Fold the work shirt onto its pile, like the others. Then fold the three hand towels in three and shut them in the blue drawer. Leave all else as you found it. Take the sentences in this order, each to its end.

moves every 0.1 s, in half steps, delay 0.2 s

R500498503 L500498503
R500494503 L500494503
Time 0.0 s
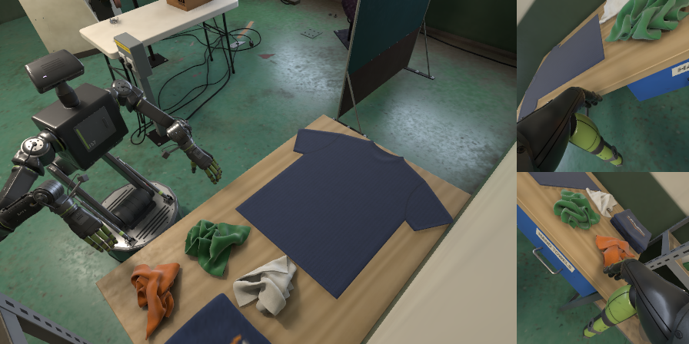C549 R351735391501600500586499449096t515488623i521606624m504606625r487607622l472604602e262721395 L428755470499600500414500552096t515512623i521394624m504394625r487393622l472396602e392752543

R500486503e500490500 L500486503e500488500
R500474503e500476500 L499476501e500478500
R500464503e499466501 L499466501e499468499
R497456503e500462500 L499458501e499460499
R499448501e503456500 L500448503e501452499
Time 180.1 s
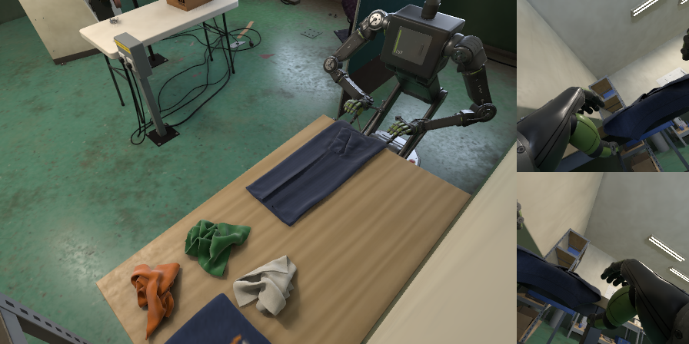C549 R604763567441527424480404482069t515505624i521589625m504589625r488590621l473591608e595748666 L640763528420526446519596518070t515496624i521411625m504411625r488410622l472409608e756752556

R469500468 L469500468
R461502460501500501500 L462502459
R456500456 L456502453
R458500457 L456502456
R467500468 L465500467
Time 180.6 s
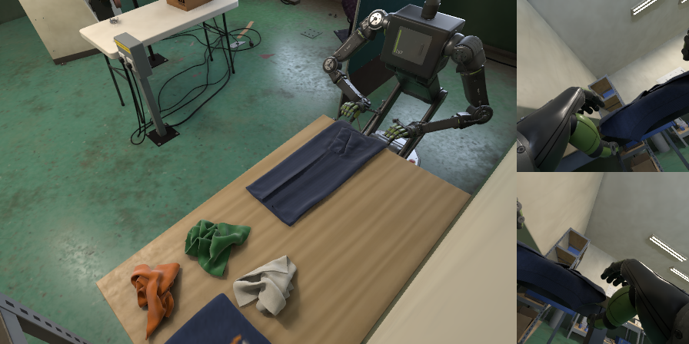C549 R598763561440526424481404482069t515505624i521589625m504589625r488590621l473591608e593747662 L634763522420526446519596518070t515496624i521411625m504411625r488410622l472409608e751754553

R477498478 L478500477
R490498490 L490500490
L499498499
hold
L501498501499500499500
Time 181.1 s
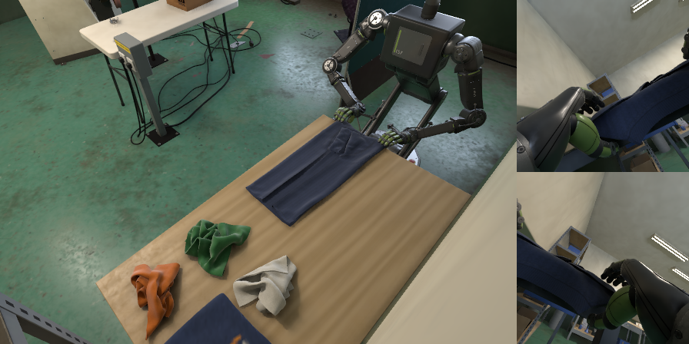C549 R590764553440527424481404481069t515505624i521589625m504589625r488590621l473591608e592745657 L626764514420526446519596518070t515496624i521411625m504411625r488410622l472409608e743755549

hold
hold
hold
R501498501
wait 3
R503496500t500505500i500494500m500495500r500495500l500491501 L500496503t500495500i500507500m500505500r500505500l500508501
L502494504501500501500
R501494501499502499500t500505500i500494500m500495500r500495500l500492501 L502492504503500500500t500495500i500507500m500505500r500505500l500507500
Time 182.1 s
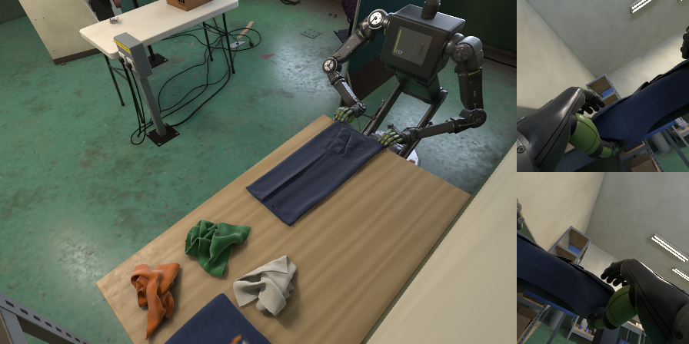C549 R590764553440527424481404481069t515505624i521589625m504589625r488590621l473591608e592745657 L626764514420527446520596518070t515496624i521411625m504411625r488410622l472409608e743755549

R501492501t500504500i500494500m500495500r500495500l500494500 Lt500495500i500506500m500505500r500505500l500505500
R501492501501500499500t500504500i500495500m500495500r500495500l500494500e493494499 L501494501i500505500m500505500r500505500l500505500
R500494503t500504500i500495500m500495500r500495500l500495500 L501494501t500496500i500505500m500505500r500505500l500506500
R500494503t500504500i500495500m500495500r500495500l500495500 L501492501501500499500t500496500i500504500m500505500r500505500l500505500
R503494503t500504500i500495500m500495500r500495500l500495500 L500492503t500496500i500504500m500505500r500505500l500505500
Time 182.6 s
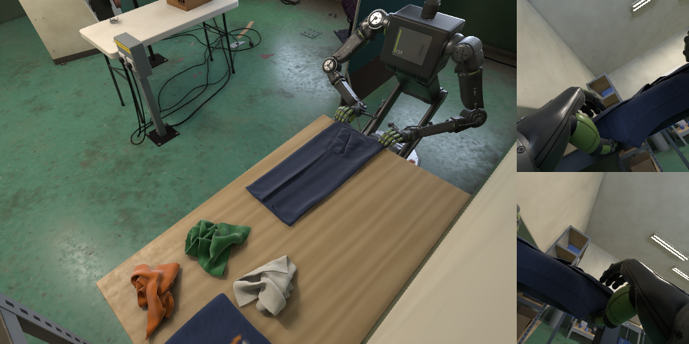C549 R591762553440527425480404481053t515512624i521579625m504581625r488581621l473577609e592745657 L627762514420527446520596519053t515488624i521422625m504420625r488418622l472421609e744755549

R503494503t500504500i500496500m500495500r500495500l500495500 L501492501t500496500i500504500m500505500r500505500l501506500
R501494501501500499500t500504500i500496500m500495500r500495500l500495500 L501492501t500496500i500504500m500505500r500505500l501505500
R501494501t500504500i500496500m500495500r500495500l500495500 L501494501t500496500i500504500m500505500r500505500l500505500
R501492501t500505500i500496500m500495500r500495500l500495500 L501494501501500499500t500495500i500504500m500505500r500505500l500505500
R500492503t500505500i500496500m500495500r500495500l500495500 L501492501t500495500i500504500m500505500r500505500l500505500
